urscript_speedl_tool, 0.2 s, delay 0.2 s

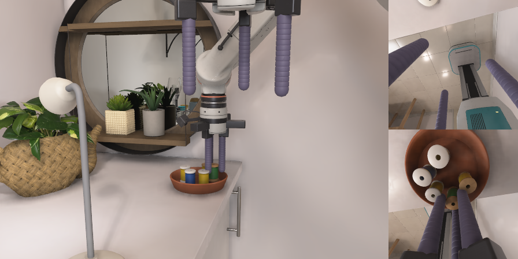R 47 256 860, 0 100 0, -36 0 93, 27. L 58 26 469, 0 100 0, 26 0 97, 116. Camera 307, 0 18 98, 100 1 0

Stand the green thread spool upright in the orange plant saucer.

speedl(in_tool([-0.001, 0.000, 0.008, -0.01, -0.01, 0.00]), a=5) # right
rq_move(168) # right
speedl(in_tool([-0.002, 0.001, -0.001, 0.00, 0.00, 0.00]), a=5) # left
rq_move(0) # left
